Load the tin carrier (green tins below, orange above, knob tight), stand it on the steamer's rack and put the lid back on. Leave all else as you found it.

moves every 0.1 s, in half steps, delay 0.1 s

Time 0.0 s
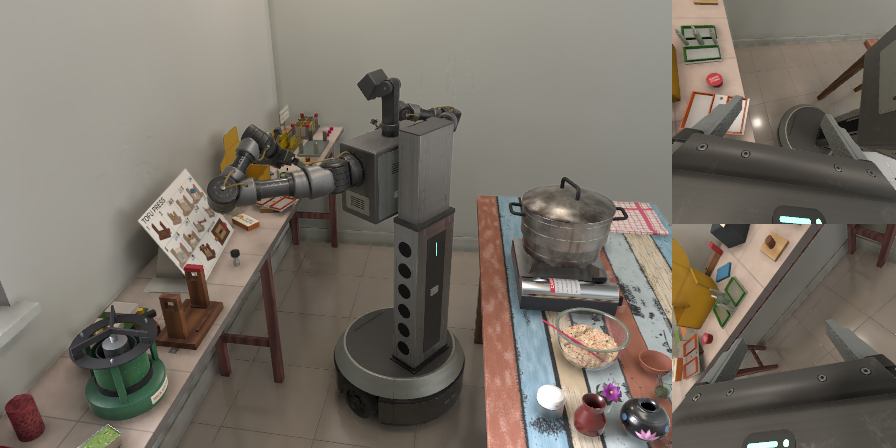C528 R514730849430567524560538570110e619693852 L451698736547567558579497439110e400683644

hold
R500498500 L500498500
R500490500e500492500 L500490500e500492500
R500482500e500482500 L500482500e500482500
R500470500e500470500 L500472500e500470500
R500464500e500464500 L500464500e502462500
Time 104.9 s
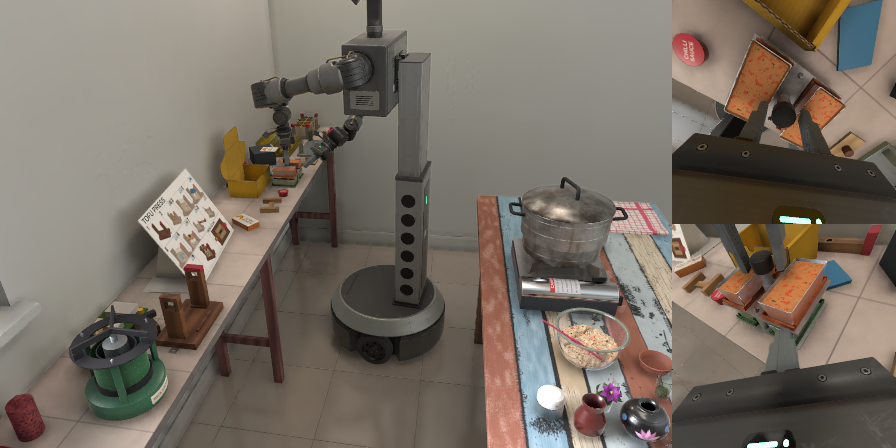C528 R450742848424550458452500588000e533685929 L432731835500600500464500593044e423637781

L500498500500380500500e502504502
L500498500500380500500e502502502
L500500500500380500500e500496500
L500500500500380500500e500500500
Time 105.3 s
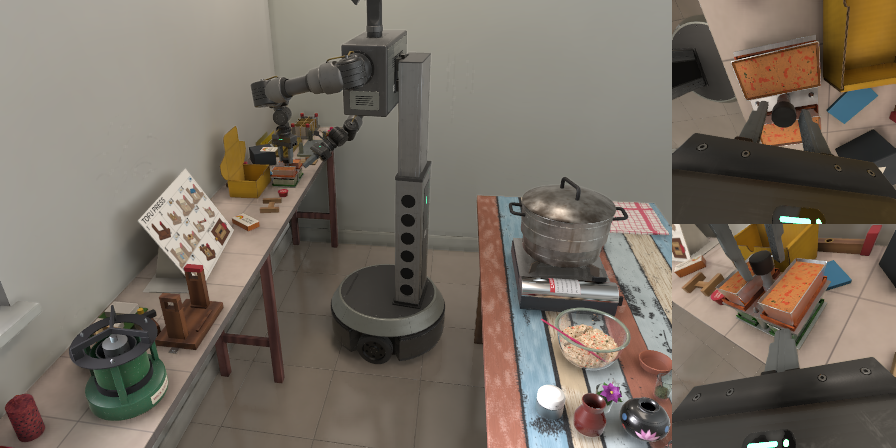C528 R450742848424550458452500588000e533685929 L432731835499600500407499537044e423637781

L500500500500380500500e500498502
L502500500500380498500e500502500
L500500500500380500500e500496500
L500500498500396500500
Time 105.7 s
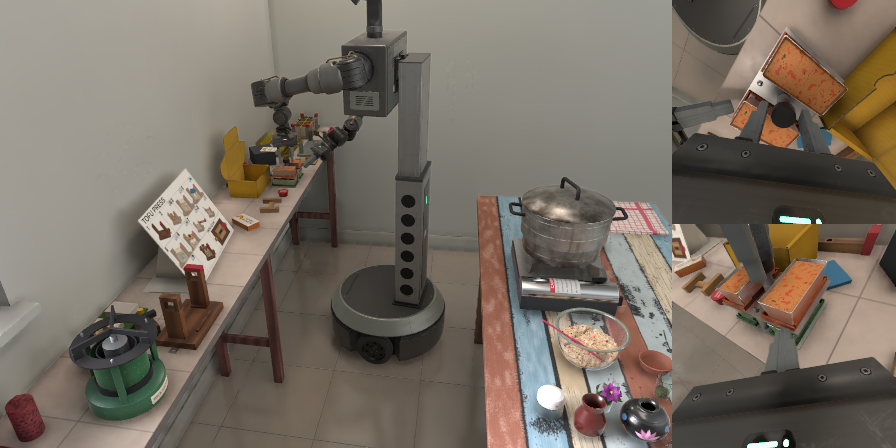C528 R450742848424550458452500588000e533685929 L432731835500600500409500458044e423637781

L500500498500422500500
L500502500500454500500
L500502500500480500500
hold
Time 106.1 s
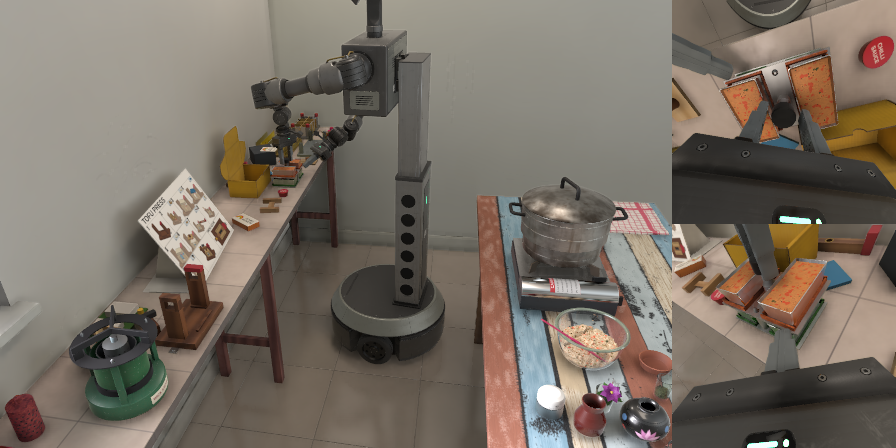C528 R450742848424550458452500588000e533685929 L432731835500600500439500421044e423639780

hold
hold
L500500500500502500460
L500500500500500500460
L500500500500500500460e498492500
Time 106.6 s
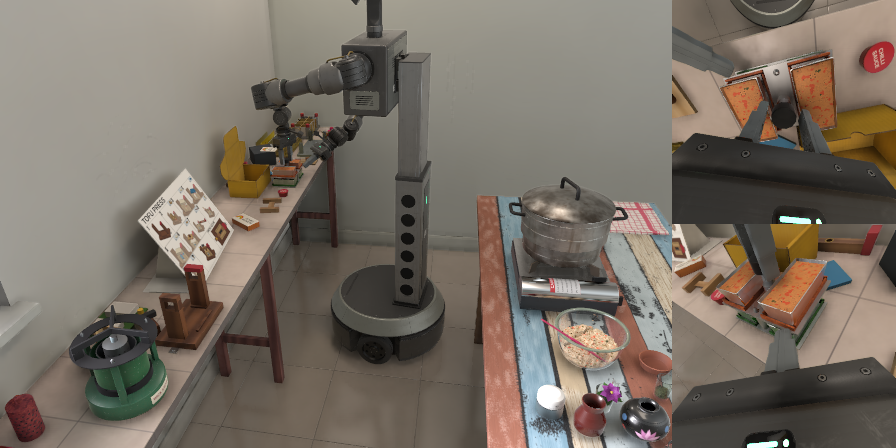C528 R450742848424550458452500588000e533685929 L432731835500600500439500421044e423640780

L500498500500500500460
hold
hold
L500498500500508500500
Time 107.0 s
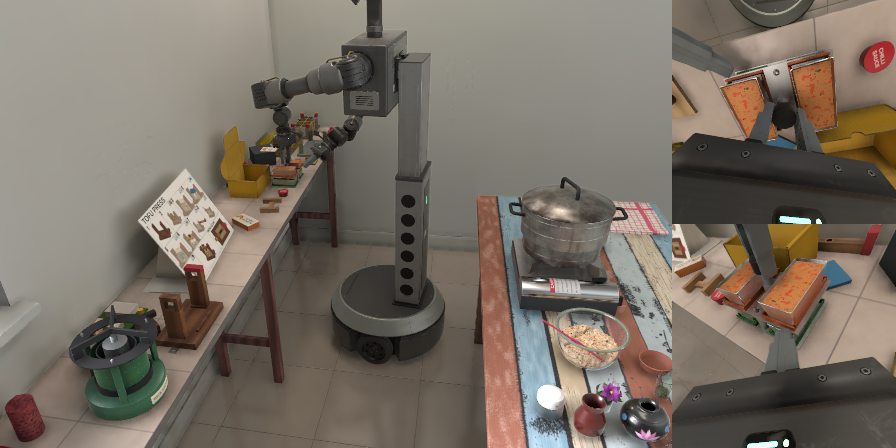C528 R450742848424550458452500588000e533685929 L432731835500600500439500421030e423639780

L500498500500524500500
L500498500500554500500
L500498500500586500500
L500498500500608500500e497468510
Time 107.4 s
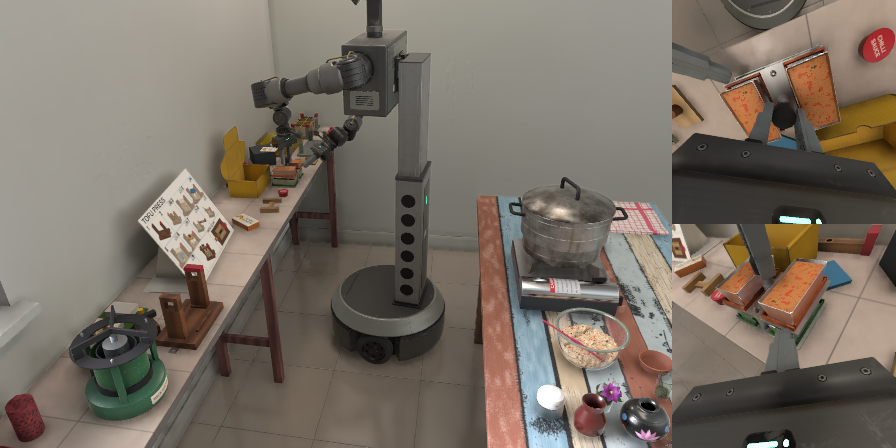C528 R450742848424550458452500588000e533685929 L432731835500600500422500438030e423637781

L500498500500618500500
L500498500500618500500
L500498500500620500500e500466516
L500498500500620500500
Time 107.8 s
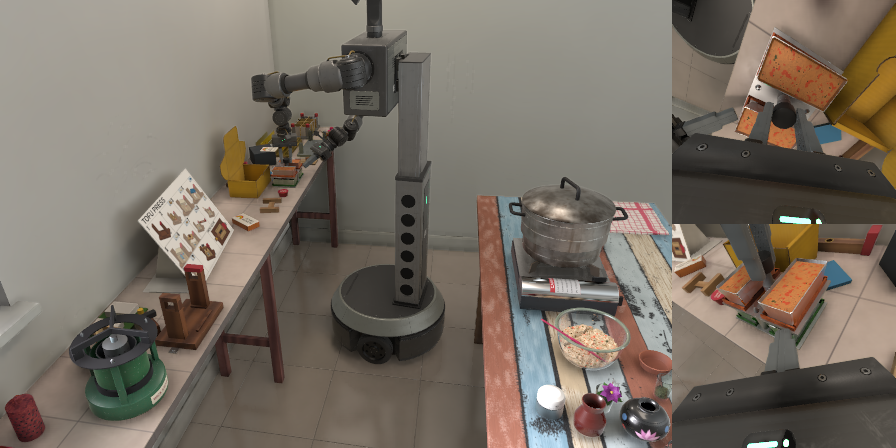C528 R450742848424550458452500588000e533685929 L432731835500600500401500512030e423630784

L500498500500620500500
L500498500500620500500e504464519
L500498500500618500500
L500498500500620500500
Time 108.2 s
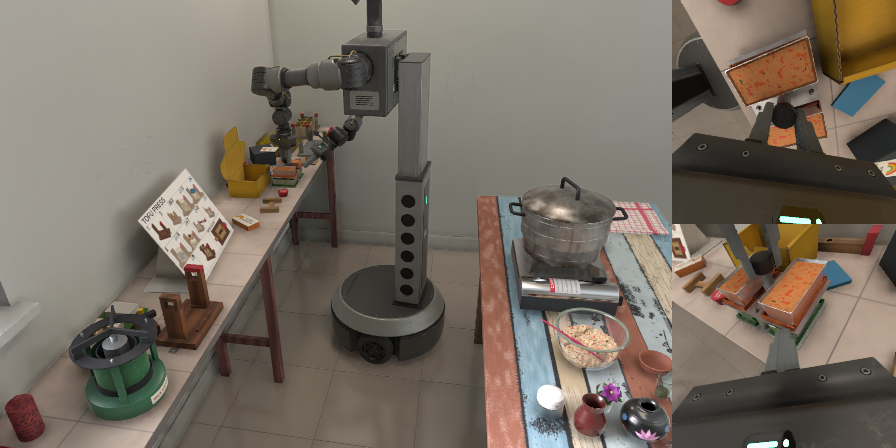C528 R450742848424550458452500588000e533685929 L432732835500600500441500580030e423624788

L500498500500620500500e503482508
L500498500500618500500e500496500
L500498500500620500500
L500498500500620500500e500498500
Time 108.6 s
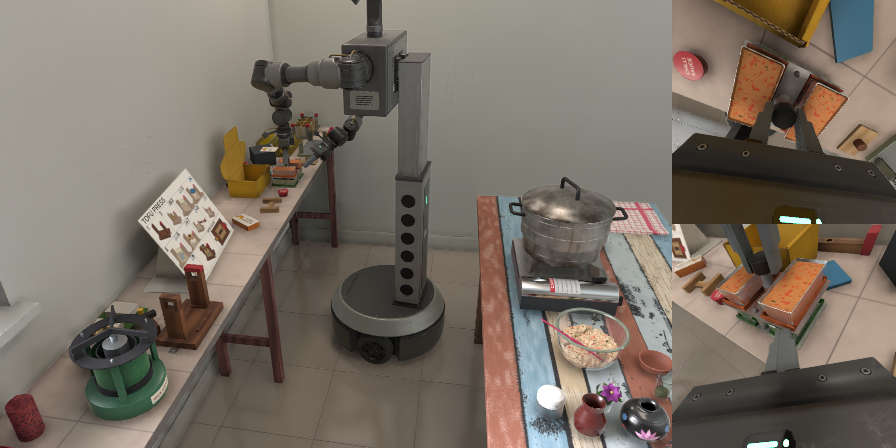C528 R450742848424550458452500588000e533685929 L432732835500600500518500598030e424621789

L500498500500620500500e499504496
L500498498500618500500e498502498
L500498498500618500500e500496500
L500498498500620500500e499500496
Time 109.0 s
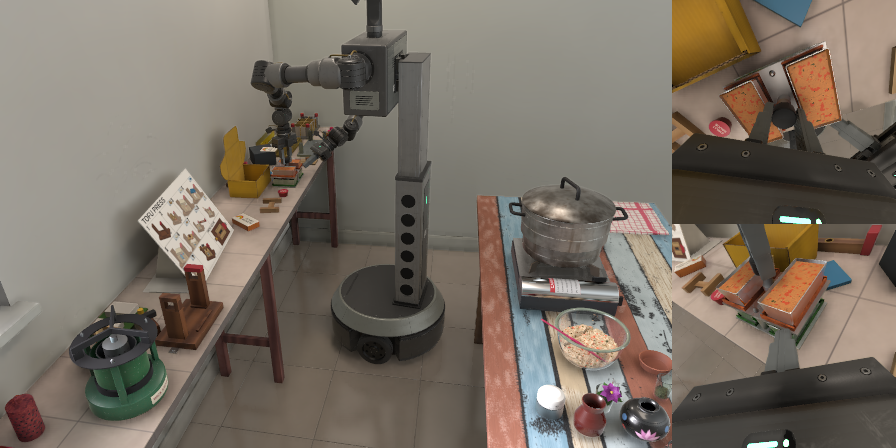C528 R450742848424550458452500588000e533685929 L432732835500600500584500555030e424621789

L500498498500620500500e499500496
L500498498500620500500e500498500
L500496498500620500500e500496500
L500496498500618500500e500494500
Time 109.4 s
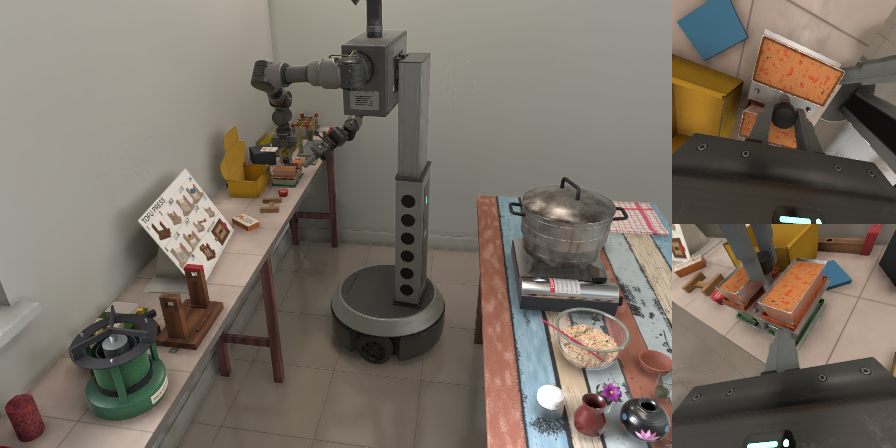C528 R450742848424550458452500588000e533685929 L432732835500600500597500476030e424622789

L500496498500620500500e500498502
L500496500500620500500e500498500
L500496500500620500500e500498500
L500496500500604500500
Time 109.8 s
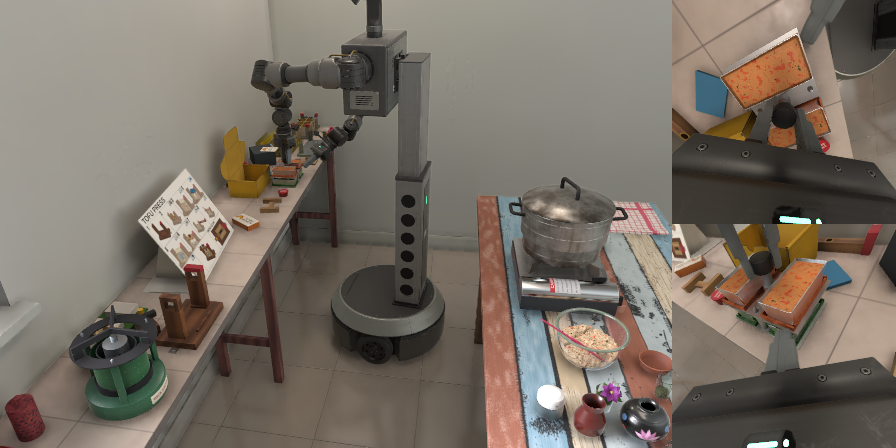C528 R450742848424550458452500588000e533685929 L432732835500600500549500413030e424622789

L500496500500578500500
L500496500500546500500
L500496500500520500500
hold
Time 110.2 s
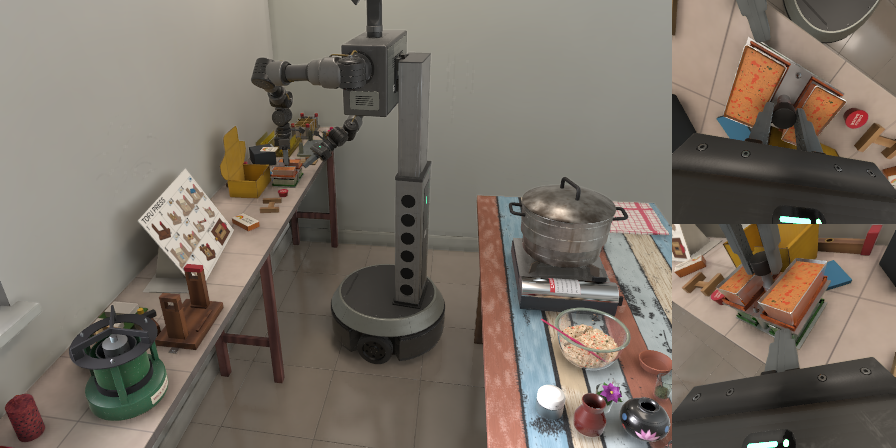C528 R450742848424550458452500588000e533685929 L432732835500600500504500400030e425620791

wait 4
L500494500
hold
hold
L500494500500500500514
hold
hold
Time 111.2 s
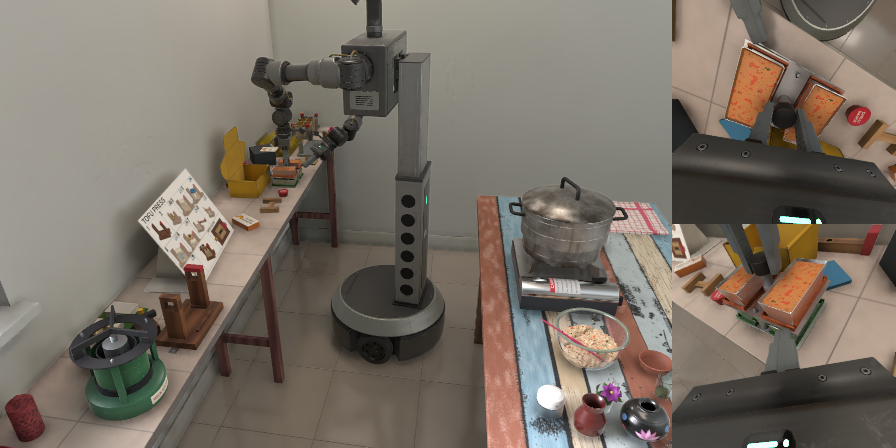C528 R450742848424550458452500588000e533685929 L432732835500600500504500400031e425619791

hold
L502502498500492500500
L500502498500476500500
L500500498500446500500
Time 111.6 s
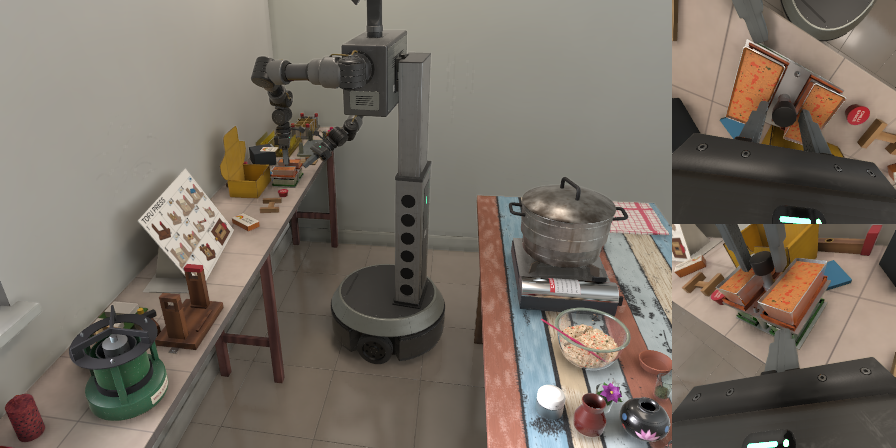C528 R450742848424550458452500588000e533685929 L432731835500600500507500400044e424620790

L500500500500414500500
L502500500500392500500
L500500500500382500500
L500500498500380500500
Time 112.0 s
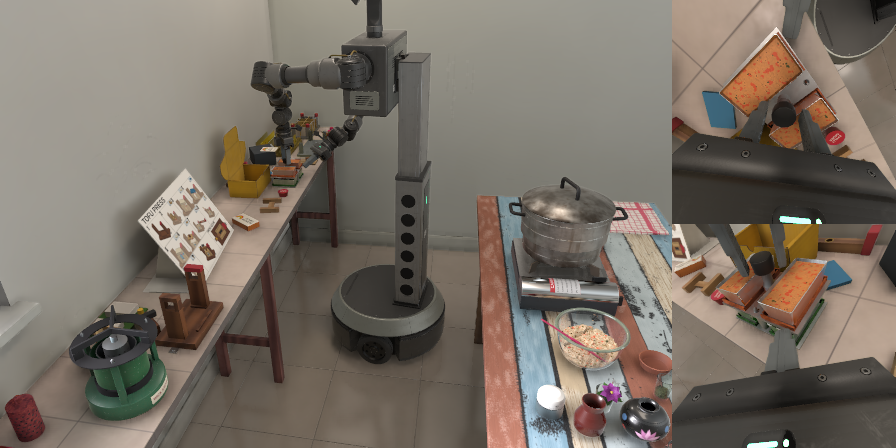C528 R450742848424550458452500588000e533685929 L432731835500600500562500422044e423625786

L500500500500380500500
L500502500500380500500
L500500500500380500500
L500500500500380500500
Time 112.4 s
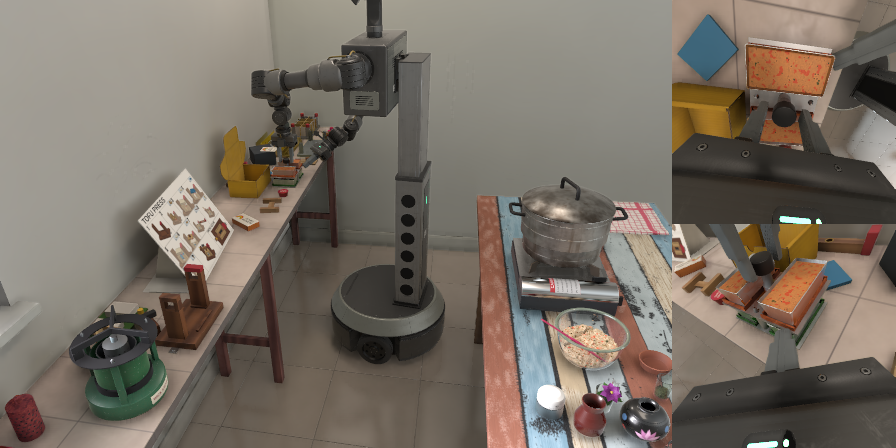C528 R450742848424550458452500588000e533685929 L432731835500600500600500492044e423632783

L500500500500380500500
L500500500500380500500
L500500500500380500500e502518496
L502500500500380500500e500504498
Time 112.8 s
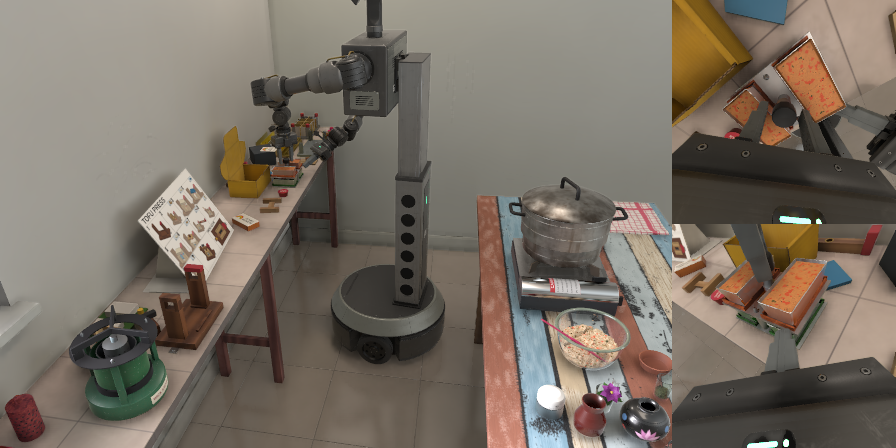C528 R450742848424550458452500588000e533685929 L432731835500600500574500567044e423638780

L500500500500380500500e499494504
L500500500500380500500
L500498500500380500500e500498502
L500500498500380500500e500500500
